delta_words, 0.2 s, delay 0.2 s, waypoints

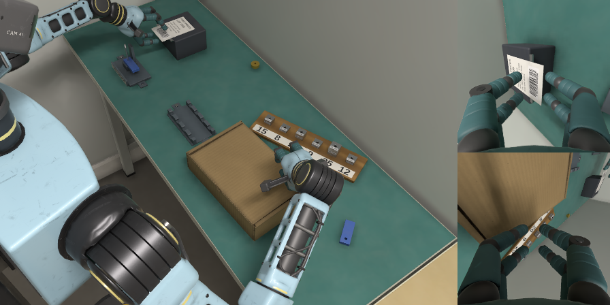R 131 850 646, -13 68 72, -34 -71 62, 15, tips 19 -15 131, 19 16 131, -19 15 131, -19 -16 131. L -224 883 1178, 63 67 40, -57 74 -36, 32, tips 18 24 131, 19 -24 131, -19 -24 131, -19 24 131. Base. Camera 1777, 0 78 62, 100 1 0

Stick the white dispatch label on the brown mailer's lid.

R left 1 away 1 open 1t500500500i500500499m500500501r500500501 L right 8 down 15 away 4 tipaway 0 close 6t500499500i500502500m500501500r500498500 B500500500
